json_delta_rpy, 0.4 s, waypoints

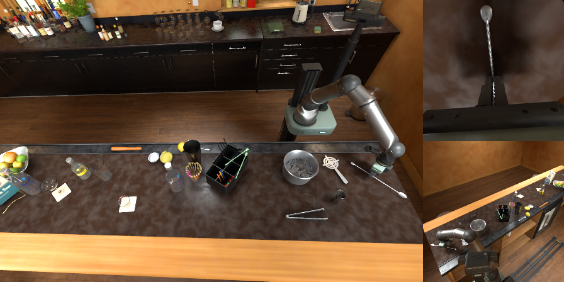R 554 216 1073, 5 5 -100, -68 74 0, 3. Base. Camera 1129 -562 2167, -60 -8 -80, -3 100 -7

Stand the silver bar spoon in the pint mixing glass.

{"arm": {"position": {"x": 0.6, "y": -5.6, "z": 22.6}, "rotation": {"roll": -0.3, "pitch": -0.4, "yaw": 0.2}, "grip": 0.00}, "base": {"forward": 0.0, "left": -0.2, "turn_left": 0.0}}
